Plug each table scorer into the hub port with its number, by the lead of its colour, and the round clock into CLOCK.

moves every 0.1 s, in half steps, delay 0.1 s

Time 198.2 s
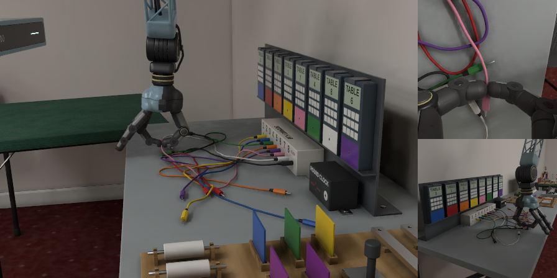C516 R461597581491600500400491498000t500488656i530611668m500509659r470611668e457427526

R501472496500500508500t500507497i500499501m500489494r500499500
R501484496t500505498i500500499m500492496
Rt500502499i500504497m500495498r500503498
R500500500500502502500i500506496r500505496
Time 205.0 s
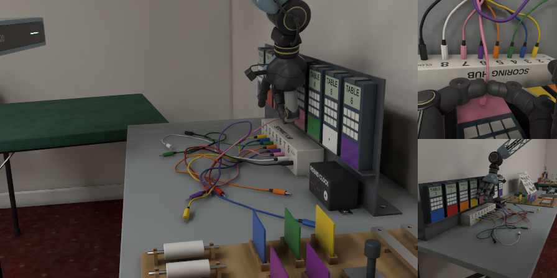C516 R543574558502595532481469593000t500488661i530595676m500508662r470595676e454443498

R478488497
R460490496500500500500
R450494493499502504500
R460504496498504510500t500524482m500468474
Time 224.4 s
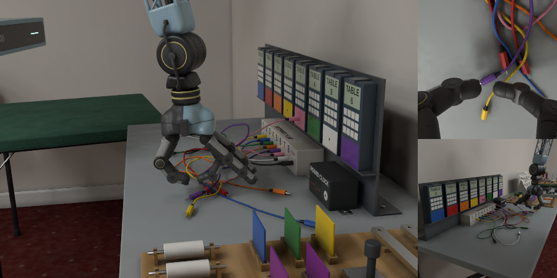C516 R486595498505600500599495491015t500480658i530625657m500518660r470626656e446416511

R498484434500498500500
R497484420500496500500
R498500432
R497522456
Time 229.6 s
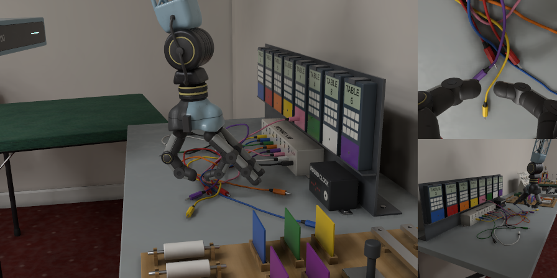C516 R490594497504600499596495472016t500479658i530622660m500518660r470624657e447416512

hold
hold
R496496481500498500500
R490492459500496500500
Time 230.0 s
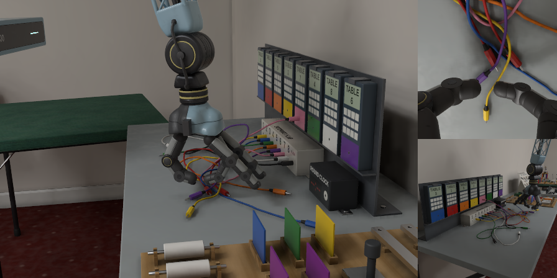C516 R490595498504600499596495472016t500479658i530625657m500518660r470624657e448417513

R484484431500496498500
R481484418500496498500
R484498431500496498500
R491520457500496500500
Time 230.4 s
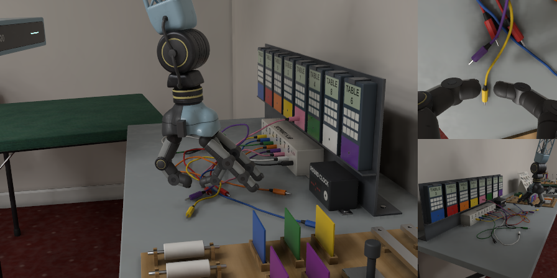C516 R487592485505600499597495475016t500479658i530625657m500518660r470624657e442416504

R496538481
R497546493t500502500m500498500
R498546500t500505500m500495500
R502538500t500505500
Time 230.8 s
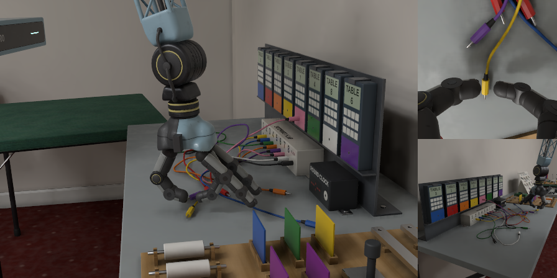C516 R486599480505600499597495477016t500479658i530625657m500518660r470624657e443422498

R502522502t500505500m500495500
Rt500504500m500495500
Rt500501499i500499501m500494497r500499501
R500504500t500507495i500494505m500483489r500494505
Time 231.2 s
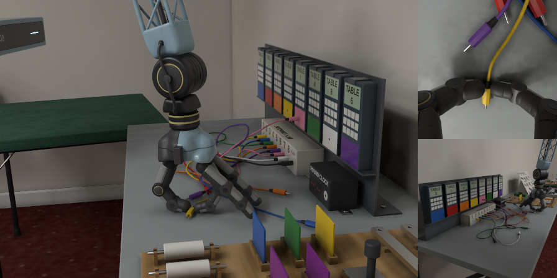C516 R486603480505600499597495476006t500485657i530625657m500514660r470624657e445426497

Rt500514490i500493506m500474481r500493506
R500498500t500516490i500492506m500473481r500492506
R500490500500500498500t500516491i500492506r500492506
R498482502499500496500t500517490i500492506m500473482r500492506
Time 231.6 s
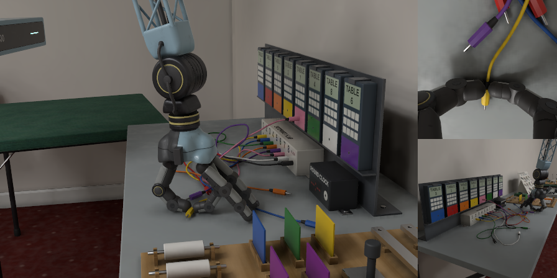C516 R486604480505600499597495477003t500485656i530618662m500511658r470618662e445426497

R498472502497500493500i500492505r500492505
R499464504498500491500i500492505r500492505
R501464504498500489500i500492505m500472481r500492505
R499472504498500491500i500492505r500492505
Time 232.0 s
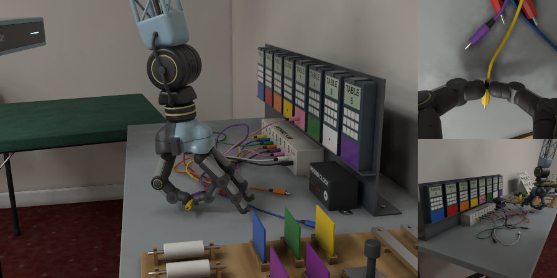C516 R486598480509600497597490477002t500485657i530608669m500511659r470608669e442421498

R500484502499500496500i500492505r500492505
Ri500491504r500493503
hold
hold
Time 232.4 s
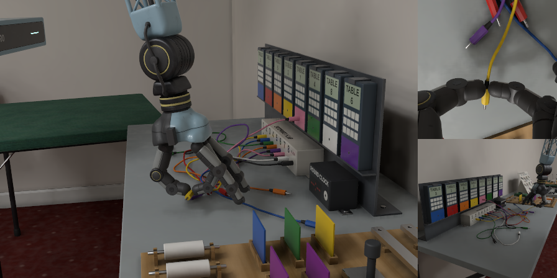C516 R486594480514599497596486477002t500485657i530599674m500511659r470599675e440417498

R500516500i500499501m500473480r500498501
R500532500502500502500
R500540500
R500536500t500513492m500478486
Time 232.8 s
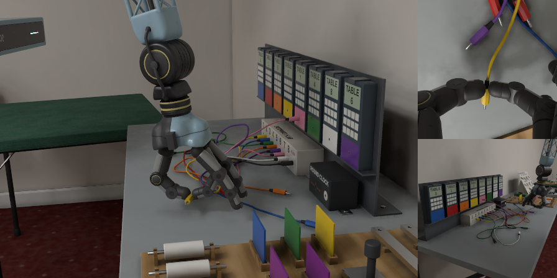C516 R486598480513599497596487477002t500485657i530595676m500511659r470596676e441420497

R498522502t500505498m500492496
Rt500499500m500499500r500501499
Rm500501500
Rt500499499
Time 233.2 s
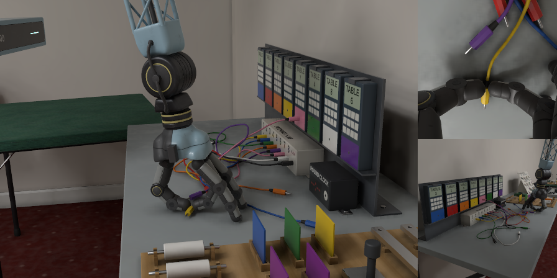C516 R486603480513599497596487477003t500485657i530595676m500512660r470595676e443424496

Rt500499499m500501499
Rt500497500m500503500
Rt500493500i500510494m500508500r500510496
Rt500494501i500514493r500515492
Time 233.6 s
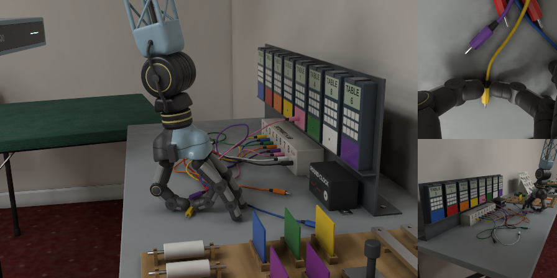C516 R486603480513599497596487477006t500483657i530595676m500513660r470596675e443424496

Ri500525484r500516490
Rr500516489
Ri500513490r500513490
Ri500507494r500510493
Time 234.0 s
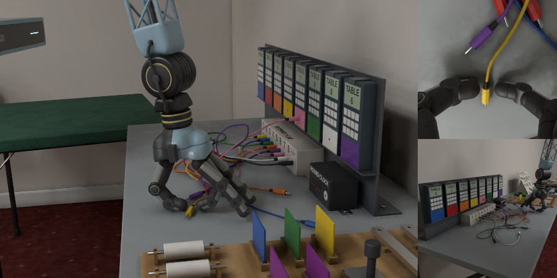C516 R486603480513599497596487477019t500478657i530617663m500520660r470614665e443424496

Rr500506495
hold
hold
R500482500t500501500m500499500
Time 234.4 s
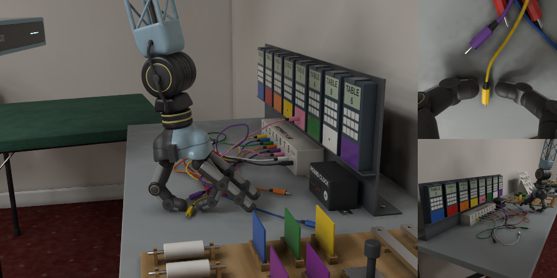C516 R486603480512599497596487477020t500477658i530624657m500520660r470624658e443424496

R500460500t500503499i500498502m500495498r500498502
R500440500t500501500i500501500m500499500r500501499
R499434504t500502499i500499500m500497499r500499500
R506442520501500504500t500505498i500497503m500493497r500495504
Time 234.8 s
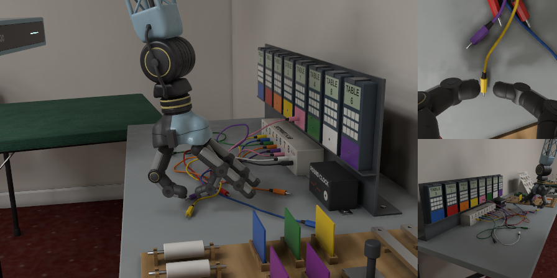C516 R486594480513599497596487477016t500478657i530624657m500518659r470624658e440418497

R509458543501502506500t500500501i500501499m500500501r500501499
R517492573502502509500t500500501i500505496m500502502
R520522588502502511500i500504497
R517542565502502509500
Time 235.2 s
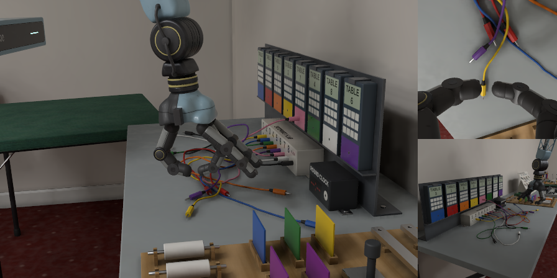C516 R488588491508600498597491475013t500480657i530625657m500517660r470624658e440411506

R507544532501502506500m500501500
R501528506
hold
hold
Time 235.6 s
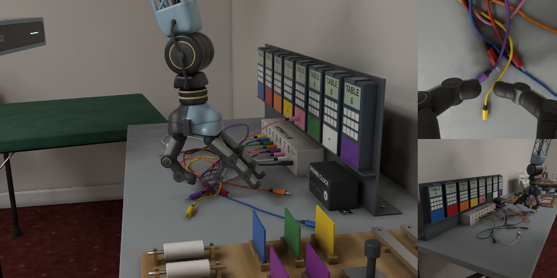C516 R490595497504600499597495474015t500480658i530624657m500518660r470624657e448417513

hold
R497500485
R493502468500502500500
R487502446500506498500
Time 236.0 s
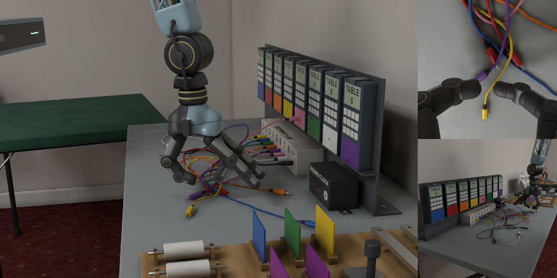C516 R490595496505600498597495474015t500480658i530625657m500518660r470624657e447417512

R483504435500508498500
R485512444
R491520463500504500500
R496526481500502500500
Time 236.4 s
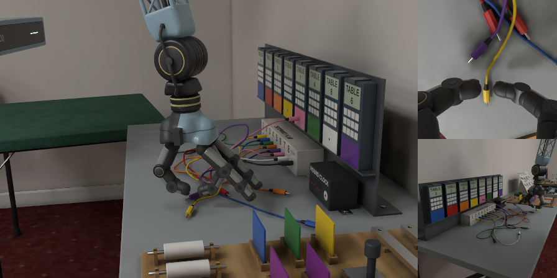C516 R487597484505600499595495470015t500480658i530625657m500518660r470624657e444419504

R498528489
R499528496
R498526498
R500514500
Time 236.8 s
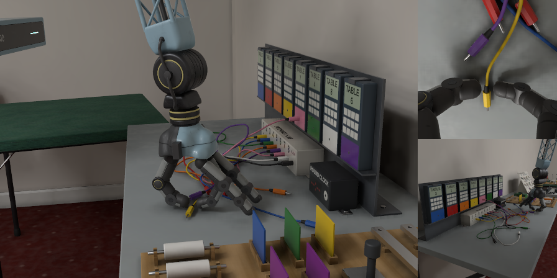C516 R486603483505600499595495470015t500480658i530625657m500518660r470624657e446424500

hold
R500504500t500499501
hold
Rt500501501m500498500
Rt500504501m500495500
hold
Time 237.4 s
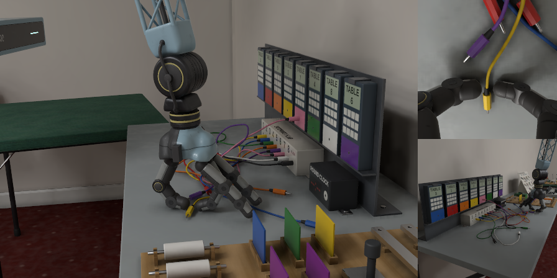C516 R486603482505600499595495470013t500480657i530625657m500517660r470624657e446425500

Rm500495500
Rt500503501m500495500
Rm500495500
Rt500503501m500495500
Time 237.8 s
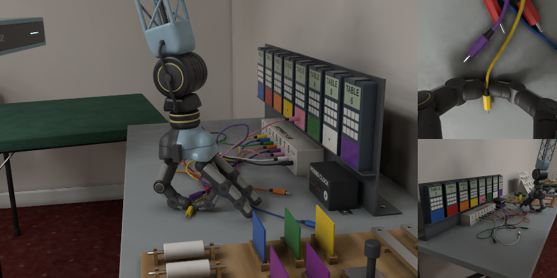C516 R486603482505600499595495470003t500485657i530625657m500511660r470624657e446425500

Rt500499500m500498499
Rt500501499i500494505m500495497r500495504
Rt500502499i500493506r500493506
Ri500493506r500492506
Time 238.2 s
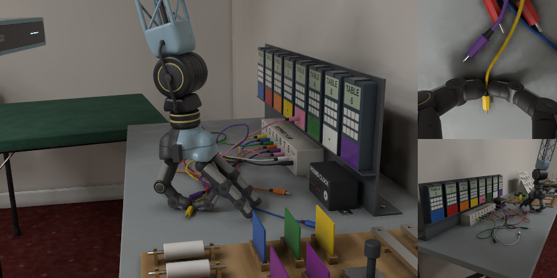C516 R486604482505600499595495470002t500485657i530622659m500510660r470622659e446425500

Ri500492506r500492506
R500498502i500492506r500492506
R496486511499500496500i500492506
R489476524498496489500i500493505r500494504
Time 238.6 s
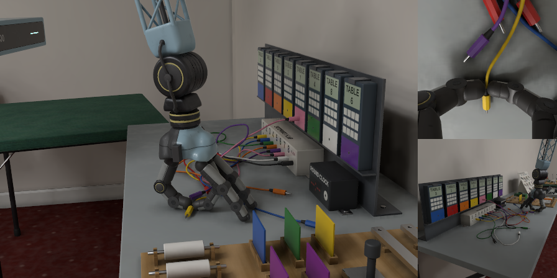C516 R486603483505600498595494470001t500485657i530613666m500510660r470613666e446425500

R481472539496482489500r500494504
R477478552498464491500
R474488566499446496500
R469496571500436498500
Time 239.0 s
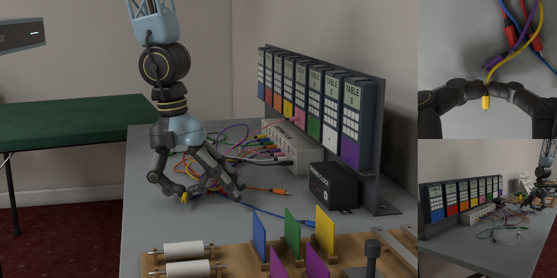C516 R482598492513599498598487487001t500485657i530608670m500510660r470606670e443419502

R470498573500434498500
R474500566500438498500
R482510547502456500500
R489520524502478500500
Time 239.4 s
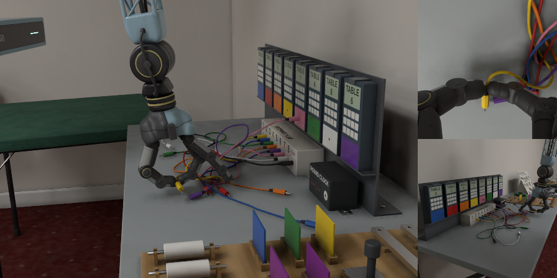C516 R477598506514599504594486532001t500485657i530608670m500510660r470606671e442416503

R496518507502492500500t500499500i500504497m500499499r500504497
Rt500497501i500512492m500504500r500513491
Rt500495501i500514490m500508500r500516489
Rt500495501i500513490m500508500r500513490
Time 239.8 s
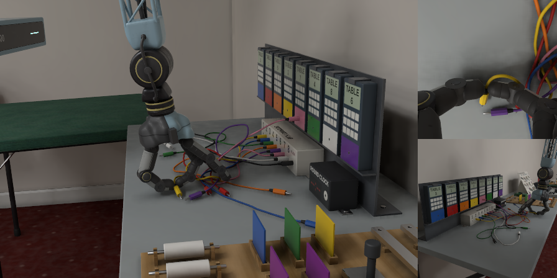C516 R476601508513599506592486538005t500484657i530615665m500512660r470613666e443419502

Rr500508493
Rt500498500
Rr500505496
Ri500501499
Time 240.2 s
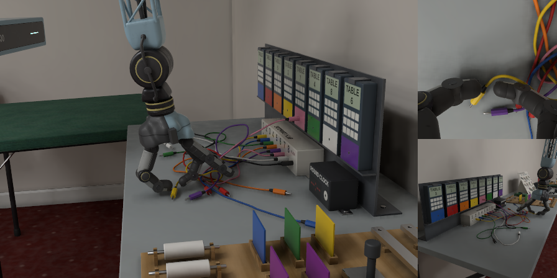C516 R476601508513599506592486537015t500480658i530624658m500518660r470620661e443419502

hold
hold
R500482500
R498460502
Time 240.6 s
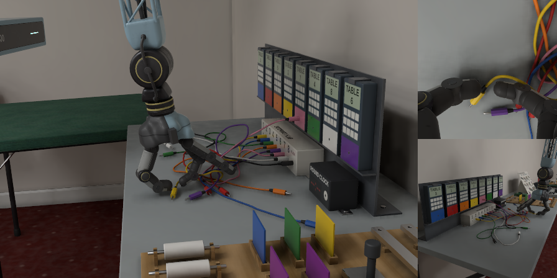C516 R476601508513599506592486537016t500479658i530623658m500519660r470625657e443419502

R495438515498504502500
R491434533497510505500
R489460559496514509500
R483496578498518512500
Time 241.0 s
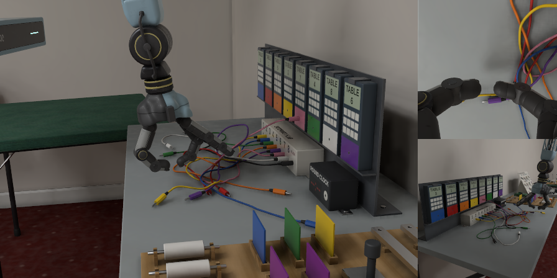C516 R475589512511599504594488533016t500479658i530623658m500519660r470625657e439409508

R485526568498516510500
R492538539498510508500
R496532511
R498516502
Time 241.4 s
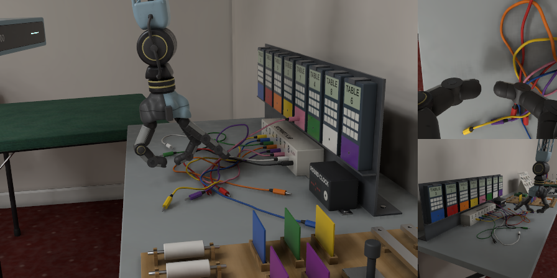C516 R472594524505600502597495524016t500479658i530623658m500519660r470625657e446410523

hold
hold
R501500496
R502498482500508500500
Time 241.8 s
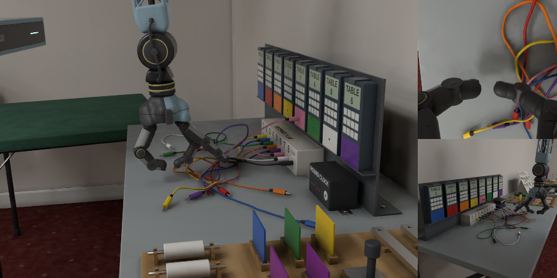C516 R472595524505600502597495525016t500479658i530623658m500519660r470625657e447411524

R502494464500518500500
R503488439500532500500
R505484419500542500500
R505482409500546500500
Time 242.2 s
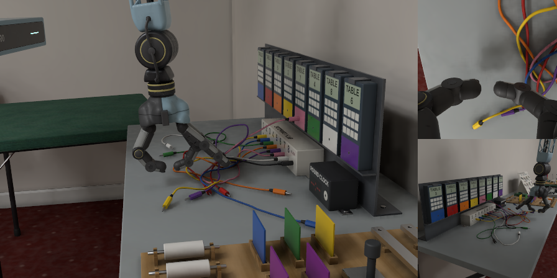C516 R472593515505600501600495508016t500479658i530623658m500519660r470625657e445411519

R505482407498546500500
R505484409498546500500
R505488417500542500500
R502508441500530500500
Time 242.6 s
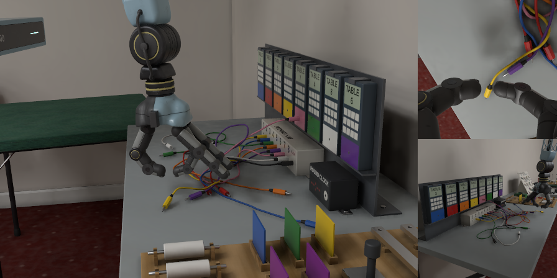C516 R473590496505600499597495475016t500479658i530623658m500519660r470625657e440409510

R501528467500516500500
R502542490
R500546498
R500542500
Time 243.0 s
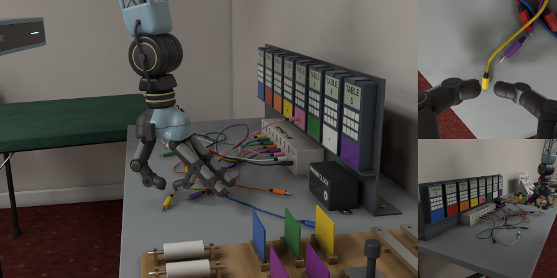C516 R474596489505600499593495465016t500479658i530623658m500519660r470625657e441414504

R500534502
R500520502
hold
hold
